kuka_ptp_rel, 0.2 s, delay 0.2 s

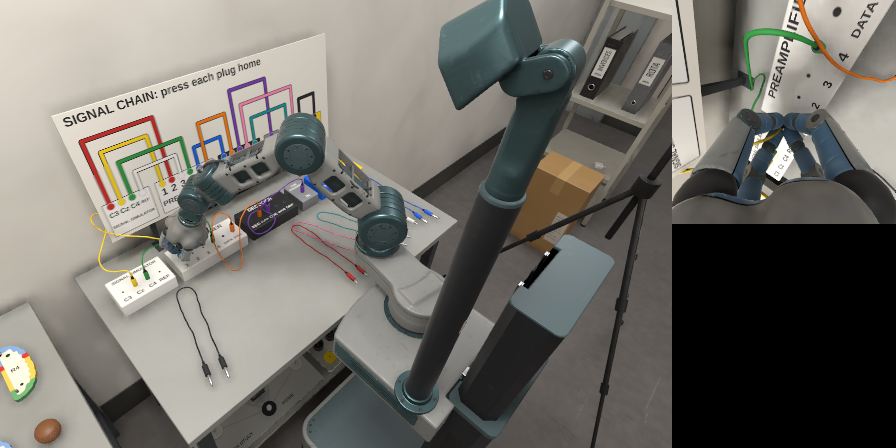R joints 10 -54 37 94 11 26 -118, 641 286 92, 38 13 -91, -85 45 -29, 5, tips 0 -13 159, 12 0 159, 0 11 158, -15 0 158. Torso joints 594. Base. Camera -173 575 965, 48 -54 -70, -71 -70 6

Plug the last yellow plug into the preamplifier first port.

PTP_REL {A1 -0.01, A2 -0.04, A3 0.76, A4 0.20, A5 -0.05, A6 -0.94, A7 0.23}
GRIP(0.0)
SET_thumb({thumb_x 0.0, thumb_y 2.9, thumb_z -1.4})
SET_index({index_x -1.0, index_y 0.0, index_z -2.4})
SET_middle({middle_x 0.0, middle_y -6.9, middle_z -1.4})
SET_ring({ring_x 3.4, ring_y 0.0, ring_z -1.1})
